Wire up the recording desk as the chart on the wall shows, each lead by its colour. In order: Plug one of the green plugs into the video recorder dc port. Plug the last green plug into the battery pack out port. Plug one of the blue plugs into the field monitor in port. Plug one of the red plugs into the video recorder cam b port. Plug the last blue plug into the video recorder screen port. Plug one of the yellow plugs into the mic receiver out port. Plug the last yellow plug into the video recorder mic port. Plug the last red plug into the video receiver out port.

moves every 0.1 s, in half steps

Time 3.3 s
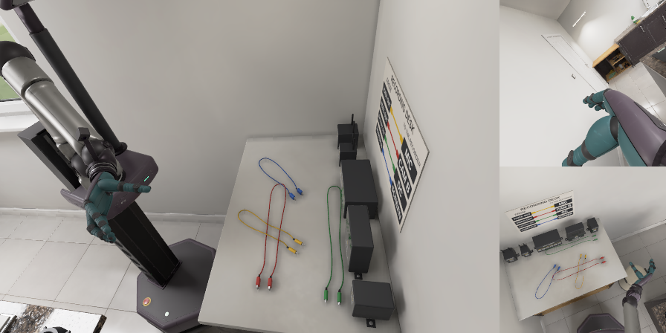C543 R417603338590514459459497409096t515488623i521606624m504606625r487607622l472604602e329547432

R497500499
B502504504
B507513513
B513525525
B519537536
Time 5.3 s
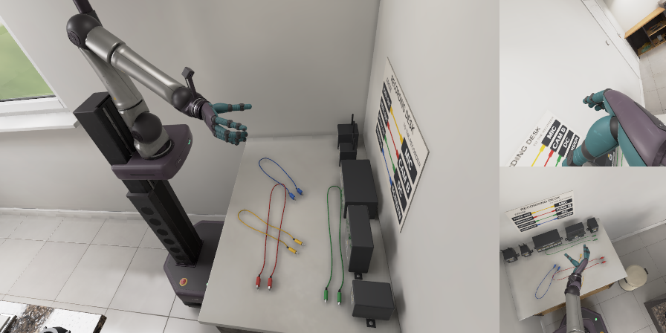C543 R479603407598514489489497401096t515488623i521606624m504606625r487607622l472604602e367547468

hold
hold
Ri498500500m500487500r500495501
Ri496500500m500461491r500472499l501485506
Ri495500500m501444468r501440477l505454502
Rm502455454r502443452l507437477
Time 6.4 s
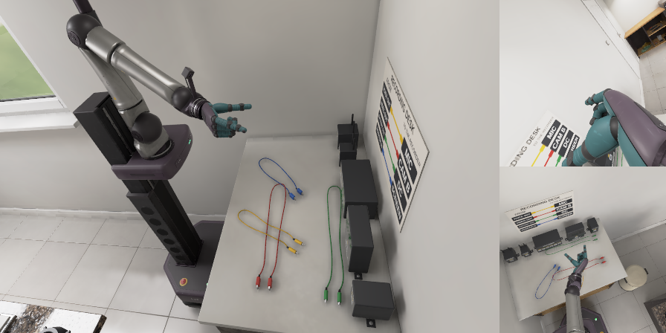C543 R479603407598514489489497401071t515488623i515605624m506544575r490540568l478539561e367547468

R508520486495496510500t500512501i500489501
R516536472488492519500t500513501i500487500r500500499
R523556458483490529500t500510497i500486490
R529568447480486536500t500511490i500486484
R533578442477484540500t501513483i501489485
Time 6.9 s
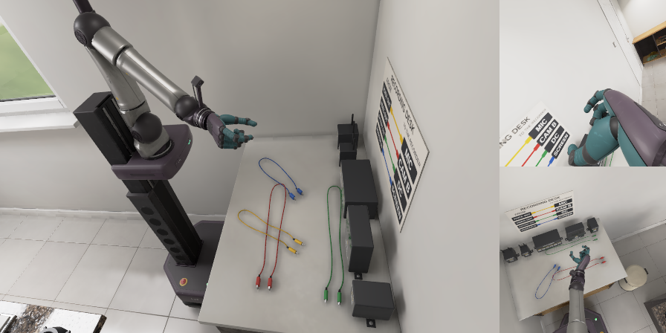C543 R483612401595529493497486401037t516509618i516580612m506544575r490540566l479539559e375546464

R533580440476484541500i501491492
R534582441476484541500t500511492i501490498
R534580441473482540500t501510497i501494499
R533580442473482540500t501510499i501495500
R533580442473482540500t500500499i500498499
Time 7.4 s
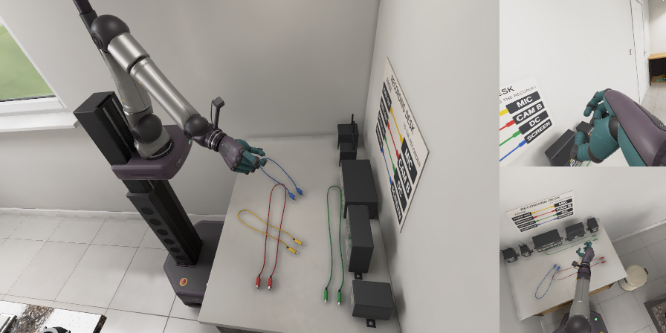C543 R490629389584554497515470406016t517525607i517569608m506544575r490540566l479539559e392548454

R533580442475482539500t500504498i501491497m500500498r500500498l500501498
R534580444475482539500t500499500i500498500m500500499r499500500l500501500
R535580446475480539500t500502500m500500501r500500501l500500501
R535580446475480539500t500501500i500499500m500500501r500500501
R534580444475480539500t501511497i502489496m500500498r500500498l500500498
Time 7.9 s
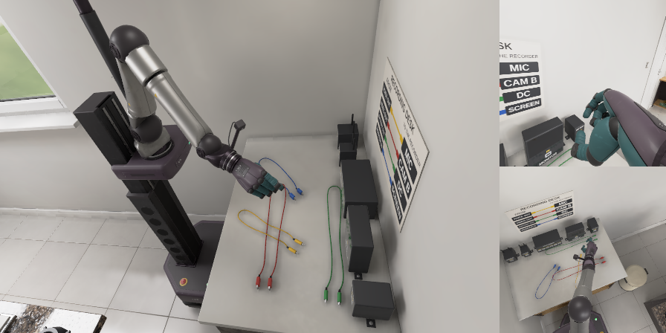C543 R497647378567574495537461416012t517527606i518564607m506543574r490540566l479539560e407554443

R532582445475480539500t500501500i500499500m500501500r500500499l501500500
R533582447475480539500t500499501i499504502m500500501r500500501
R534582449475480539500r500500501l500500501
R534582449475480539500
R536582448475478539500
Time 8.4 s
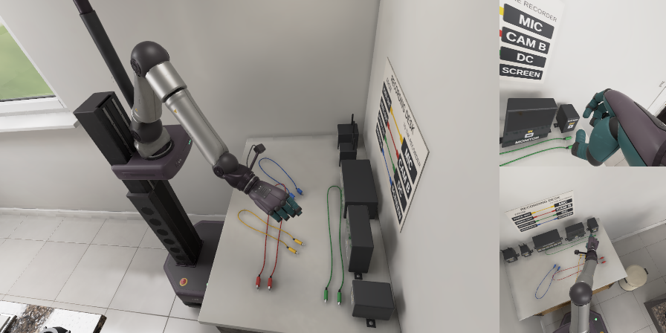C543 R504664367546588489559460430012t517528606i517566608m506544574r490540566l479539559e420564434

R536582448475478539500
R536584448476476538500
R534584449476476538500
R534584449476476538500
R535584450476476538500
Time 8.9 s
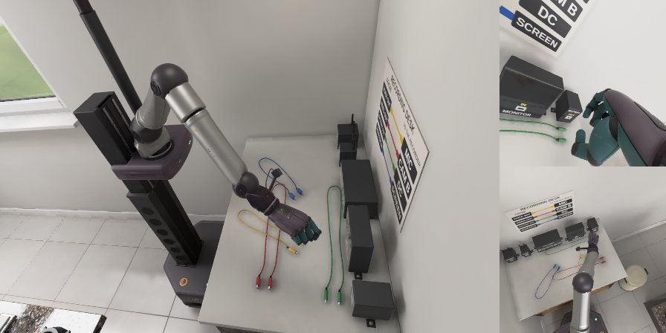C543 R511681357524595480579468447012t517528606i517566608m506543574r490540566l478539559e431577424

R535586450476476538500
R535590450479476539500
R535592450479474539500
R534592449479474539500
R532590450480474536500
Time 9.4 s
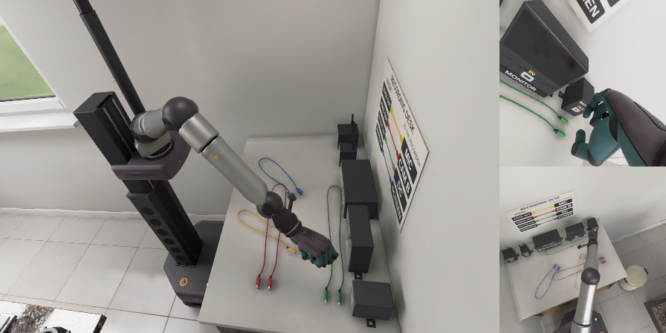C543 R518700346503595468593486467012t517528606i517566608m506543574r490540566l478539559e435595411

R529586452482478532500
R523580458484480528500
R515568467489486521500
R508552479492490514500
R504530491
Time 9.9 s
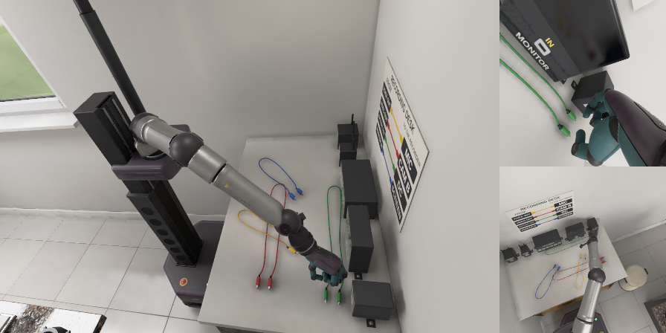C543 R522715339491591459598500478012t517528606i517566608m506543574r490540566l478539559e434616399

hold
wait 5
R499496503
hold
R498496504
R498496504
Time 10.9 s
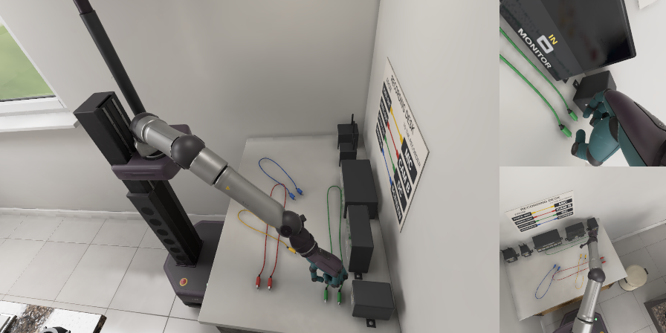C543 R522715339491591459598500479012t517528606i517566608m506543574r490540566l478539559e434619399

hold
hold
hold
R495512496501500509500
R492526491503498517500
R488538484506498525500
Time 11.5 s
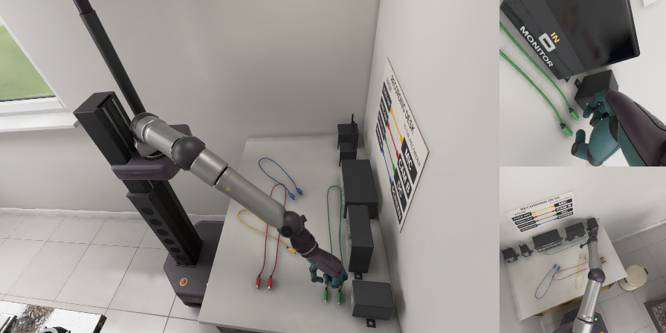C543 R522717338488590459598504479012t517528606i517566608m506543574r490540566l478539559e434621399

R487542482506498525500
R488542484504500518500
R490540487
R493528493
R495516496
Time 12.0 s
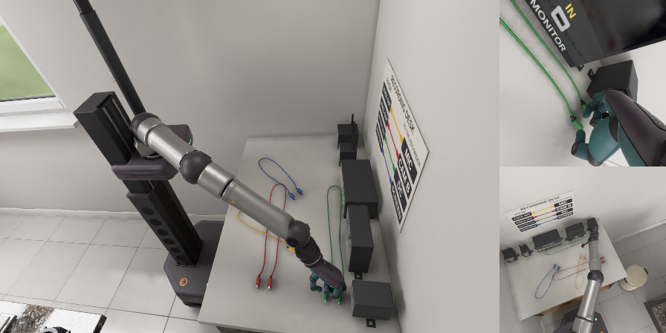C543 R520725335478590462597516480012t517528606i517566608m506543574r490540566l478539559e436635399

hold
hold
hold
hold
hold
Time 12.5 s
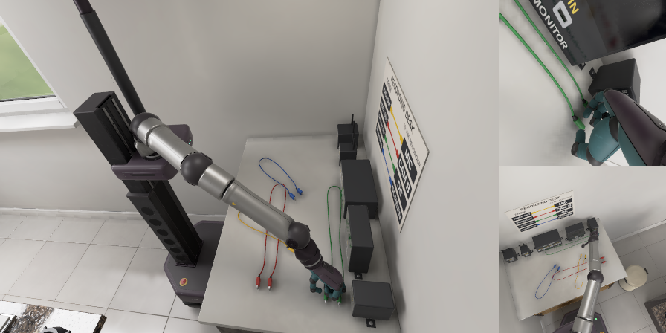C543 R520726335478589461597515480012t517528606i517566608m506543574r490540566l478539559e436636399

R498500504
R499504503
R499506503
R499510503
R497498502i500501500
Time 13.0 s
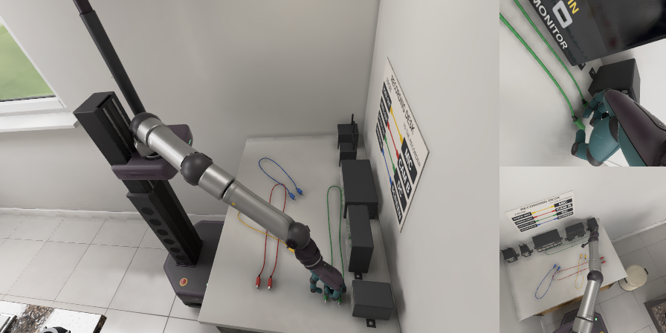C543 R520726334478590461597515480012t517528606i518565607m506543574r490540566l478539559e436636399

hold
hold
hold
Ri500501500
hold
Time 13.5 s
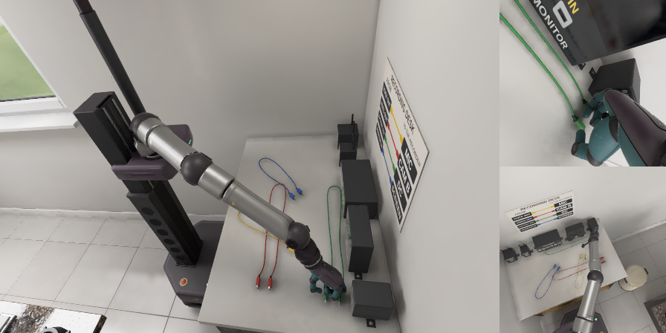C543 R520726335478590461597515480012t517528606i517566607m506543574r490540566l478539559e436636399

R499500503501500497500t500505500i500496500
R499502503498500489500
R499504503496500482500i500496500
R497504502494500475500i500496500
R495502503495500477500t500501500i500495500
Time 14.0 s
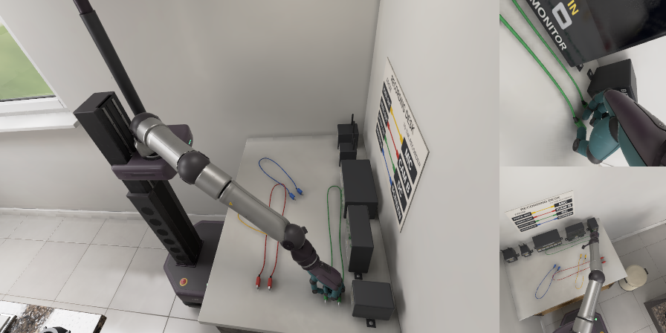C543 R520727335486591460598505479004t517533606i518561608m506543574r490540566l478539559e434633398

R495500503497500483500t500502500
Rt500503500i500495500
Rt500503500i500495500
Rt500503500i500495500
Rt501500499i501498499
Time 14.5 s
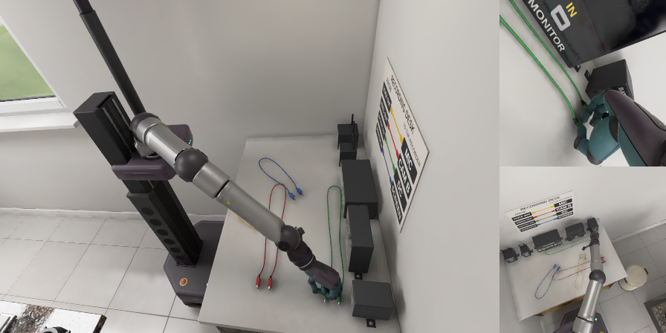C543 R520727335492591459598500479000t517535607i518556609m506543574r490540566l478539559e434630397

Rt502508495i502492494m500500498r500500498l501500498
Rt502515490i503486489m500500497r500500497
Rt502518489i503484489m500500497r500500497l501500497
Rt502519489i503483489m500500497r500500497
R497496502t503517490m500500497r500500497l500500498
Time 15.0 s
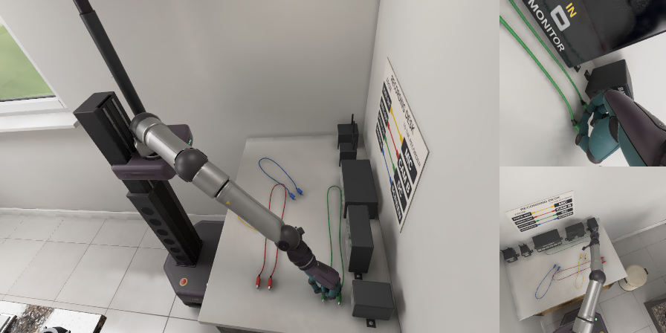C543 R520727335491591459598500479000t517541603i520550605m506543570r490540562l479539556e434630397

R497482502t502512494i502488493m500500497r500500497l500500498
R497462507500496500500t502509496i502490495m500500497r500500497l500501498
R498436515500492500500m500500497r500501497l500501498
R495416531500484500500t502511495i502489494m500500497l500501498
R493416542500478500500t502512494i502489493m500501498r500501499
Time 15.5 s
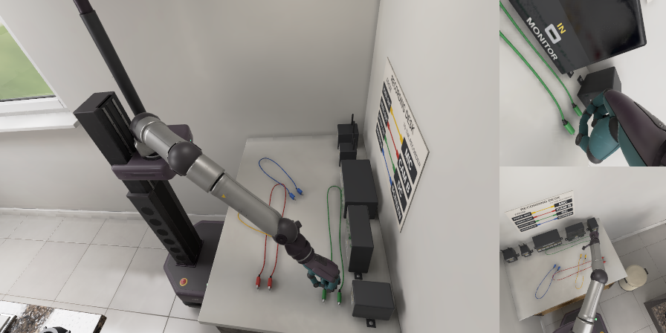C543 R520717337493591458599500485000t517540605i520549607m506544565r490541558l478541553e432622396

R494440536500480500500t503513493i503488492r500502499l500501499
Rt503514492i503487491m500501499
R497488511t503515491
Rt503513493i503489492m500501498r499501498l500501498
Rt502508496i502493495m500500497
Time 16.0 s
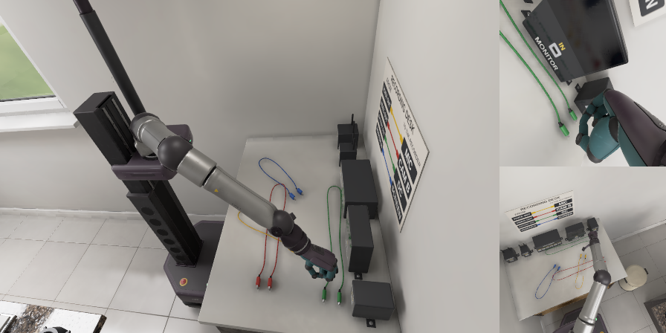C543 R519712341496591458600500492000t517541605i519550607m506545563r490543556l478542551e427614395

Rt501502498i501498498m500501497r500501498
R495498503500502500500t501500499i501501499r500501498l500500499
R480498503500506500500t501496500i500505500m500500502r500499501l500499501
R469500503500514500500t500489501i499513501m500498508r500497505l501497504
R480504494500524500500t500487501i499516501m500498511r500497510l501497509
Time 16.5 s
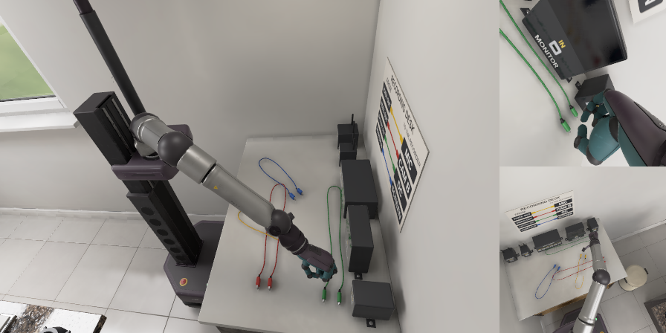C543 R516712341495591459599500488003t517533605i519560608m507544566r490541558l478540553e428612396

R500512488500530500500t500490501i498512500m500500507
R518516484497528499500i499505500m500500506r500500505
R525518487497522499500r500500502
R519510493497514499500
Rt500501500i500499500r500500501
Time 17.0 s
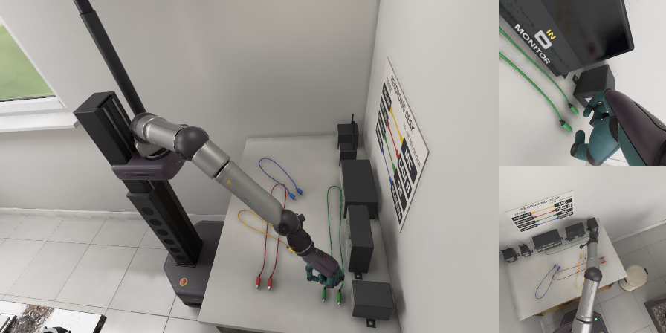C543 R519716338488591460596500472014t518526606i518568608m507544574r490540566l478539559e438615403

hold
hold
hold
R496512498498498492500
R494526494495496484500
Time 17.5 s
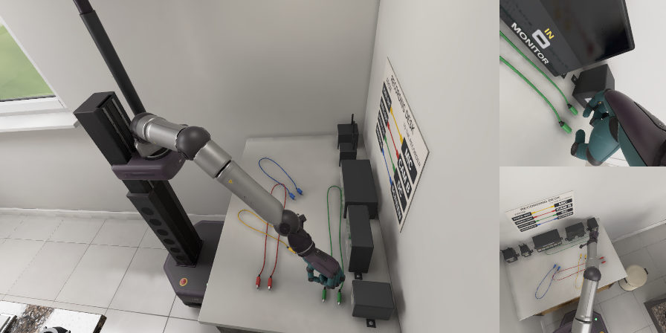C543 R520716338490591459596498472013t518527606i518567608m507544574r490540566l478539559e439615404

R493540493494494478500
R492542491494494475500
R494540490495494480500
R494536487
R496526490
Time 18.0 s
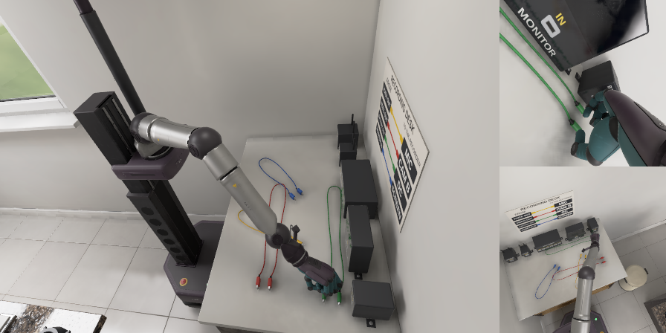C543 R519725335503590456596485475013t518527606i518567608m507544574r490540566l478539559e445621410

R497514495499500498500
hold
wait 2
R499500503
R499502503
R499506503
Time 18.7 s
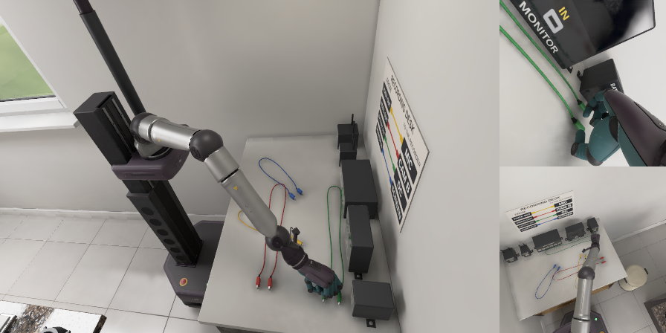C543 R519726335503590456596484475013t518527606i518567608m507544574r490540566l478539559e445624410

R498506501
R497508502
R497508502
R497506502
R498506501
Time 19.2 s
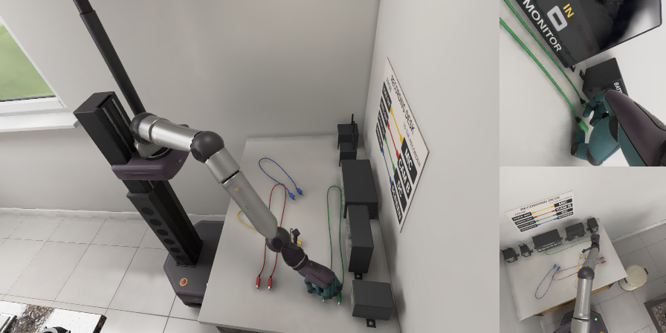C543 R519728335503590456596485475013t518527606i518567608m507544574r490540566l478539559e446625410

R499506503500500504500t500504500i500495500
R498512504504500514500
R498498501500500500500i500495500e500502500
Rt501502501i500495500e510500513
Ri500495500
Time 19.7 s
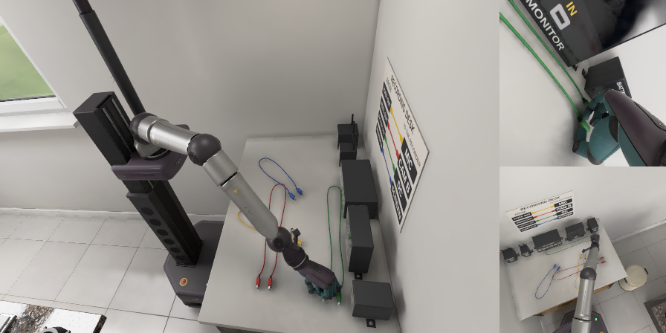C543 R519729335501590456596487475006t516531606i518561608m507544574r490540566l478539559e444625408

Rt501502501i501495500
Rt501503500i501495500
Rt501504500i501495500
Rt500501499i500498498
Rt501508495i501492494m500500498r500500498l501500499
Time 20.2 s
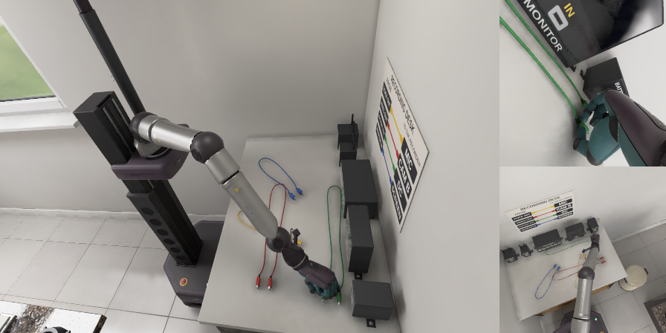C543 R519728335503590456596485475002t517533607i519556609m507544574r490540566l478539559e445625410

Rt502515491i503486490m500500497r500500497l501500497
Rt502517490i503484489m500500497r500500497
Rt502513493i503488492m500500497r500500497l501500497
Rt501508495i502492495m500500497r500500497
Rt501507496m500500497r500500497l500500498
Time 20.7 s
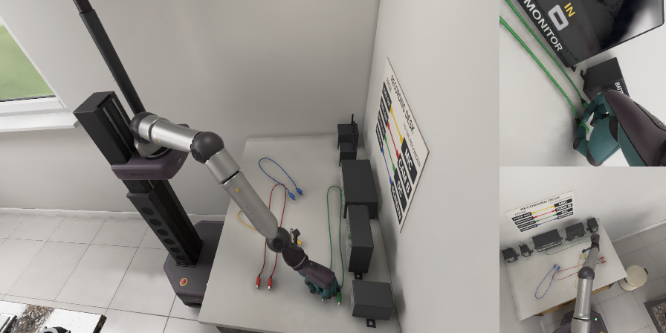C543 R519728335503590456596485475001t518534607i519556608m507544570r490540562l479539555e445625410

Rm500500497r500500497l500500498
Rt500507496m500500497l500500498
Ri500492496m500500497r500501497l500501498
R498488504
R498474504m500500497l500501499
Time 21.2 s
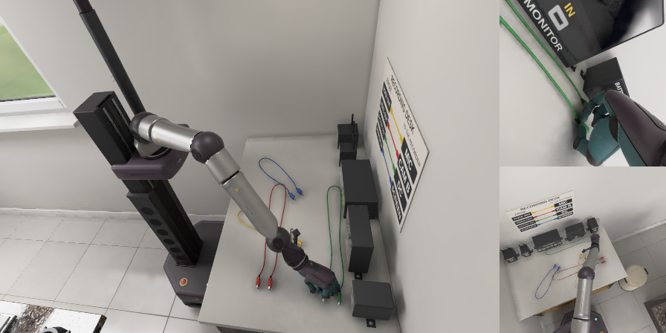C543 R519728335502590456596485475001t518534606i520556608m507544565r490540557l479540552e445625410

R498450508500494500500
R497428518500490500500i501492495m500501498r499501499l500501499
R491410536501478502500
R491402557502468503500
R489412566500462504500t501508495i501491494r500502499
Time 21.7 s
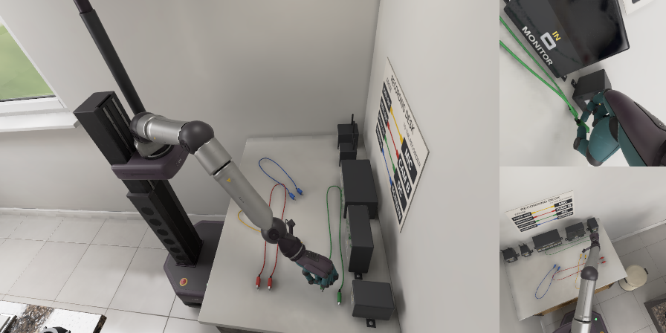C543 R518715339506590456598486484001t517534606i520556608m507545563r490541556l478541551e439611406

R491436566500462504500t501510494i501489493e388450423
R494454560500466504500t502512493i502487492e370494406
R494460555499468503500t502515491i503485490e355532394
R493458561499464503500t502516490i504484489
R491456569499458503500t502517489i504483489
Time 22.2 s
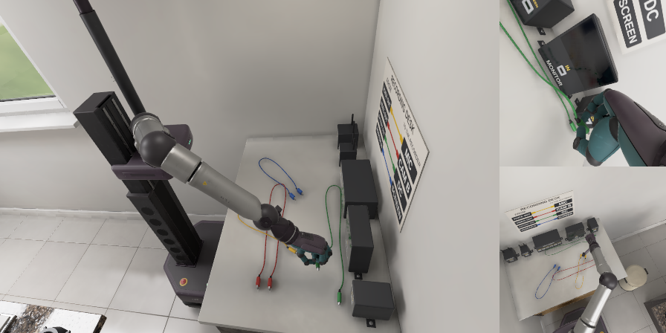C543 R517706351513590459599490508002t518534607i519556608m507545563r490543556l478541551e416607390

R491460578499452503500
R492468582499448503500
R493478584499446503500
R493486584499446503500
R493494584499448503500
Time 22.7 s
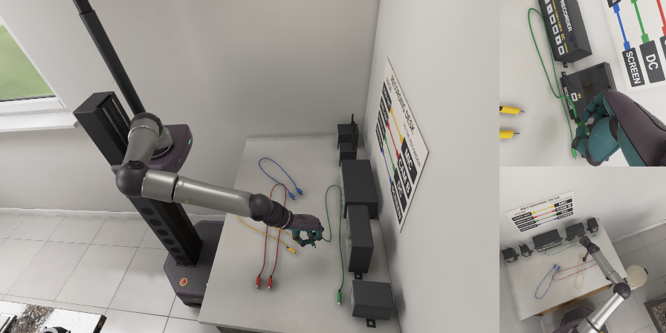C543 R516701367523590464591493541002t519534607i519555608m507545563r490543556l478541551e398622379

R494502586499448503500e477574489
R494510586498448504500e489572493
R496520585498448504500t500514491i503487492l500501500
R497528584496448505500t499509494i502492495m500501499r500501499l500501499
R500540584498448504500t498508495i501493496
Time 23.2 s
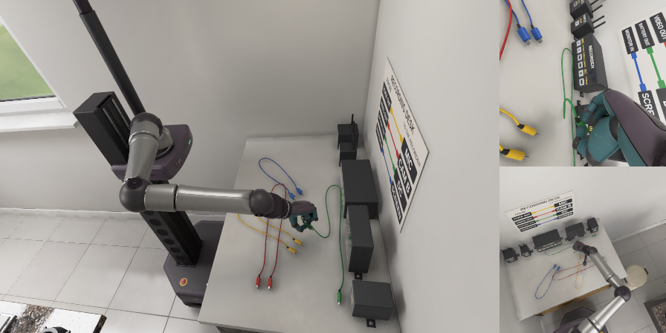C543 R515703384533590472571496570002t519534607i519556608m507545562r490543556l478542551e395635378

R503556582496448505500
R508574577498450504500m500499500
R513588567497458502500e544580522
R514594550498468501500e543578525
R514586531498480501500e536568525
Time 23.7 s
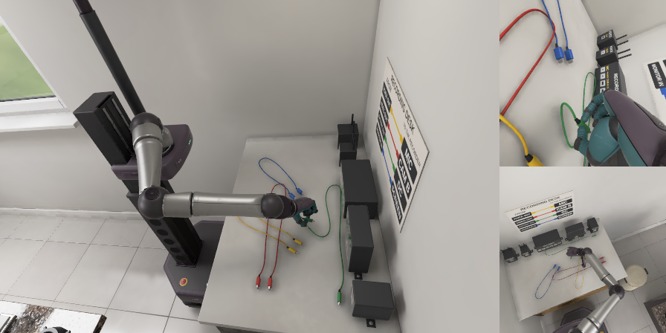C543 R517718398538591481546499589002t517534606i518556608m507545562r490544555l478542550e402649381

R510568517
R507548507
R502530503
R501516502
Rt502509496i502490495m500500501r500500501l500500501
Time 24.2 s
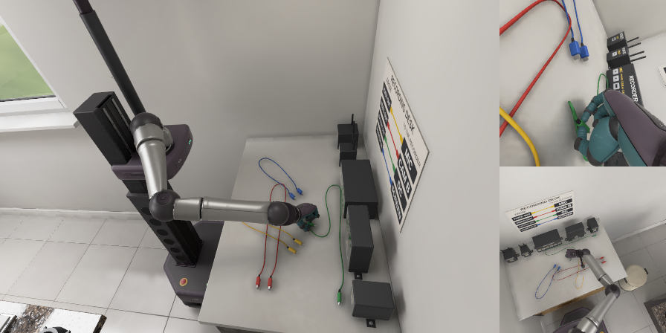C543 R519728400538591483542500591001t516534606i518556608m507545562r490544555l478542550e406656384

hold
hold
hold
hold
hold
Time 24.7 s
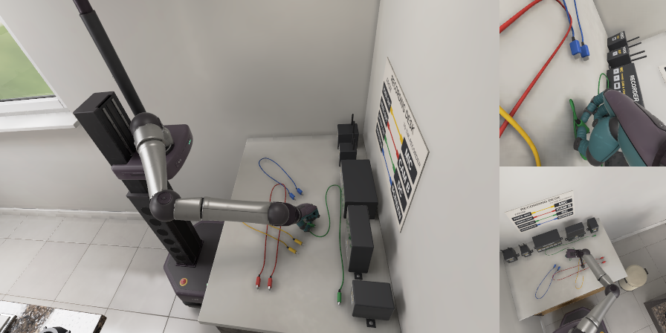C543 R519728400538591483542500591002t517534607i519556609m507545563r490544556l478542551e406656384

hold
Rt501508496i501492496
Rt500503499i500497499
Rt500499500i500501500
Rt500497501i500503500
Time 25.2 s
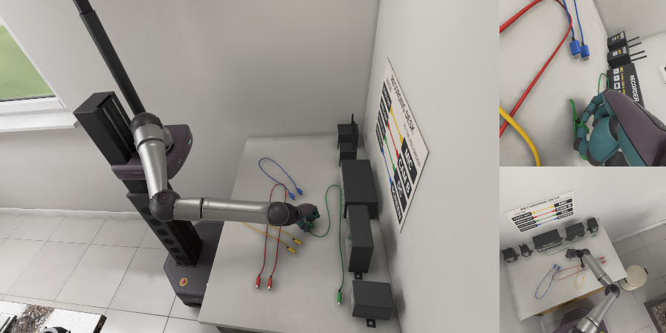C543 R519728400538591483542500591002t517533607i518556609m507545563r490544556l478542551e406656384

Rt500495500i499505499
Rt500491501i499511499m500499505r500500503l500500502
Rt500496499i499508499m500499506r500498506l501498504
Rt500500499m500500506r500496505l501497506
Rm500500506r500498505l501499503
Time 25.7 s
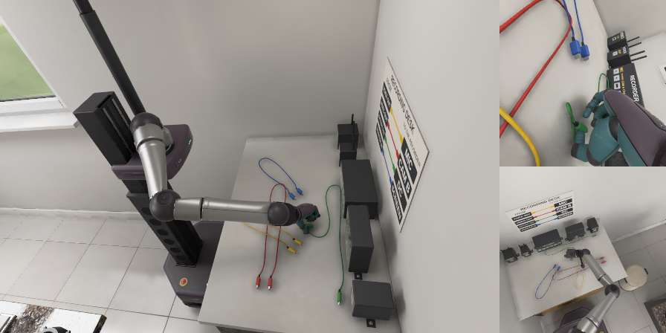C543 R519728400538591483542500591014t517526607i517566608m507544569r490541561l478540555e406656384

Rm500500505r500500502l500500502
Rr500500502l500500502
R498496501r500500502
hold
Rm500500501r500500502l501500501
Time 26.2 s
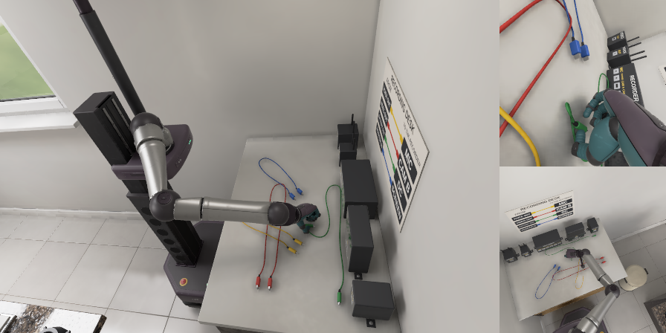C543 R519728400538591483542500591012t517528607i517567608m507544573r490541565l478540558e406656384

hold
Rl500499501
Rl500499501
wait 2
R497488502
R497476502499498498500
R497458502
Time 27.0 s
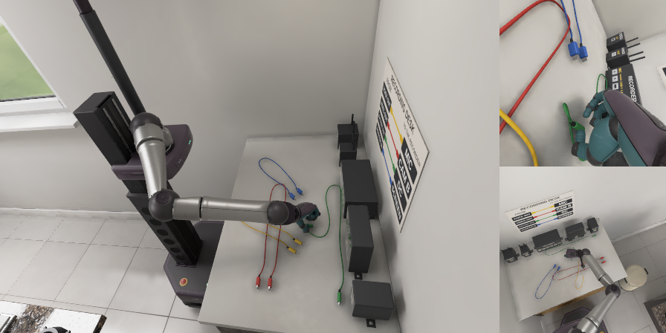C543 R519726400539591483541500591012t517528607i517567608m507544574r490540566l479539560e406655384

R498440501500500500500
R498414501511506503500
R498396501522512505500e491462489
R497400502533516508500
R496416500537522510500
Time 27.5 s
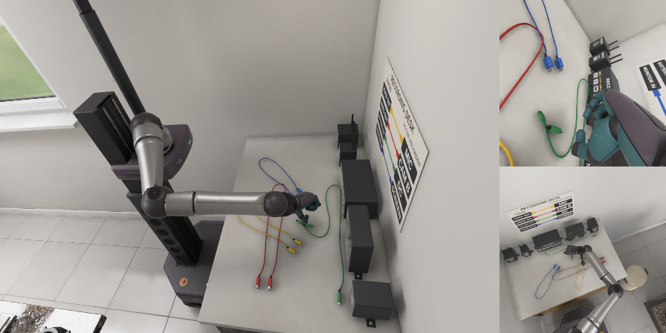C543 R519709401535593491547491588012t517528607i517567608m507544574r490540566l479539560e404648381

R495436499541526513500
R496448498539528514500
R496460498540530515500
R497466499538532516500
R497472499537534518500
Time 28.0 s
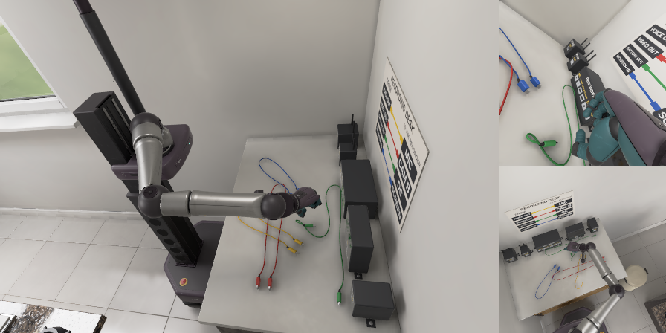C543 R518700401525596511565475571012t517528607i517567608m507544574r490540566l479539560e402646381

R496474500533534520500
R496478500531536521500
R496480500530538522500
R496482500528538523500e488480496
R496484500527540521500
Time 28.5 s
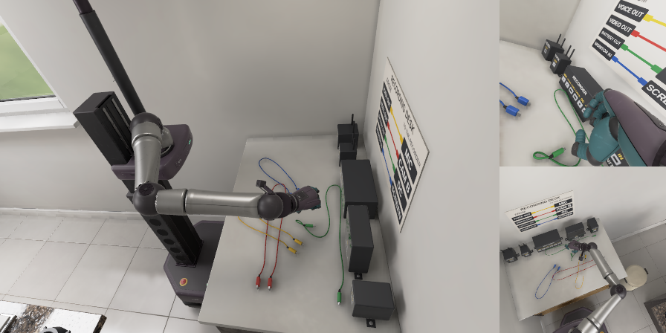C543 R517696401515595526584474547012t517528607i517567608m507544574r490540566l479539560e401642380

R496486500525540522500
R495488503522542521500
R495490503521542522500
R495492503518544522500
R494494501517544520500
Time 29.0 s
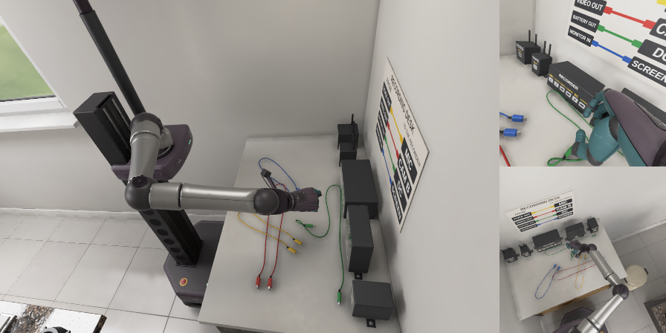C543 R516694401510593536597483516012t517528607i517567608m507544574r490540566l479539560e399634379

R494494501515546521500
R494494501514546519500
R494494501511548519500
R493496504511548519500
R493496504509548518500
